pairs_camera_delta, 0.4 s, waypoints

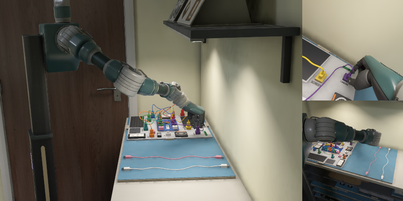R 224 124 1782, 12 93 34, 99 -11 -3, 4, tips 14 34 124, 15 63 126, 7 45 64, -10 42 57, -22 41 52. Camera 593, -3 -97 -23

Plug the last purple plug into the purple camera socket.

position x=+0 y=-1 z=+0 grip=+6 thumb thumb_x=+0 thumb_y=-5 thumb_z=+0 index index_x=-1 index_y=+4 index_z=+0 middle middle_x=+0 middle_y=+0 middle_z=-1 ring ring_x=+0 ring_y=+1 ring_z=-1 little little_x=+0 little_y=+0 little_z=+0
